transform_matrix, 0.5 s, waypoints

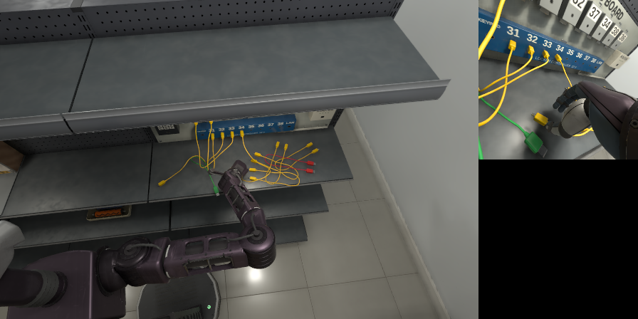R 369 -499 1104, 24 12 -96, 65 -76 7, 25, tips 13 20 104, 18 58 106, 4 59 105, -10 59 102, -23 60 92. Base. Camera -81 -396 2001, 48 -14 -87, -28 -96 -1
matrix: 0.721 0.649 0.244 0.369 0.642 -0.758 0.117 -0.499 0.261 0.073 -0.963 1.104; gripper: 0.025; thumb: 0.013 0.020 0.104; index: 0.018 0.058 0.106; middle: 0.004 0.059 0.105; ring: -0.010 0.059 0.102; little: -0.023 0.060 0.092
base: 0.000 0.000 0.000

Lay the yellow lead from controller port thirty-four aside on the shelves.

matrix: 0.712 0.663 0.232 0.385 0.655 -0.746 0.123 -0.489 0.254 0.064 -0.965 1.063; thumb: 0.012 0.020 0.104; ring: -0.010 0.058 0.103; little: -0.024 0.060 0.092
